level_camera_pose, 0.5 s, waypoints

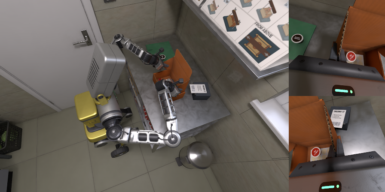R 242 781 469, 68 67 29, 39 0 -92, 2. L 169 779 676, 74 63 22, 29 0 -96, 2. Base. Camera 933, 0 88 47, 100 0 0
R561695367568567529539500408002 L542695419574563522529500404002 B500500500

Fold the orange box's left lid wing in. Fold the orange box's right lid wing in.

R555702367590534526527503404000 L538701416588529538540497409000
